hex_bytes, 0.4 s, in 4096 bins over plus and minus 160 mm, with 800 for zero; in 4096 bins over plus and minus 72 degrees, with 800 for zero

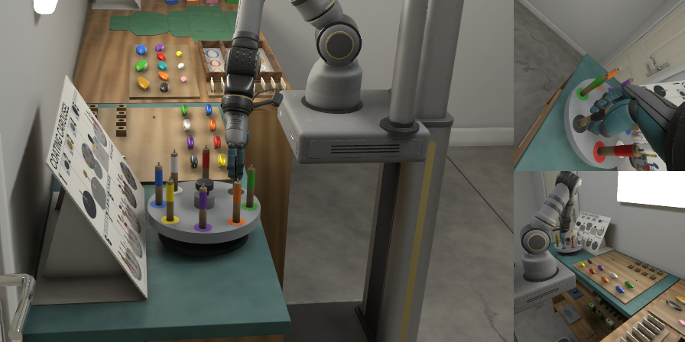R -10 674 1428, -1 100 0, -14 0 -99, 15, tips 13 23 105, 21 50 106, 6 52 106. Base. Camera 785, 2 43 90, 100 -5 0

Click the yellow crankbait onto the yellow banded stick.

7FC7FC516800800800AF07FF8108008047FF80080080C800800800800
